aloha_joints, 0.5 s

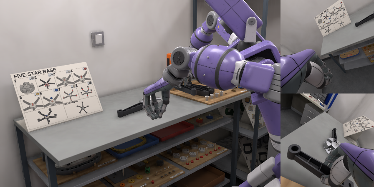R joints -13 136 -33 79 -141 -59 -126, 435 -497 89, -1 1 -100, 66 75 0, 24, tips 15 28 124, 23 67 125, 6 68 125, -10 41 57. L joints 92 107 -48 133 95 -61 19, 380 338 222, 0 0 -100, -97 24 0, 0, tips 14 -41 123, 22 -50 126, 4 -50 125, -13 -51 122. Torso joints 390. Base. Camera 151 1255 582, 29 -91 -29, -96 -29 -4
[1.606, 1.859, -0.841, 2.329, 1.650, -1.058, 0.335, 0.00, 0.014, -0.041, 0.123, 0.022, -0.050, 0.126, 0.004, -0.050, 0.125, -0.013, -0.051, 0.122, -0.230, 2.375, -0.569, 1.373, -2.466, -1.024, -2.201, 0.25, 0.015, 0.028, 0.124, 0.023, 0.067, 0.125, 0.006, 0.068, 0.125, -0.010, 0.041, 0.057, 0.390, 0.000, 0.000, 0.000]

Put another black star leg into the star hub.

[1.606, 1.860, -0.841, 2.328, 1.652, -1.057, 0.334, 0.00, 0.015, -0.044, 0.123, 0.021, -0.048, 0.125, 0.004, -0.049, 0.124, -0.013, -0.051, 0.122, -0.151, 2.483, -0.359, 1.702, -2.441, -0.678, -2.069, 0.10, 0.018, 0.056, 0.113, 0.022, 0.053, 0.121, 0.005, 0.052, 0.119, -0.010, 0.043, 0.056, 0.390, 0.000, 0.000, 0.000]
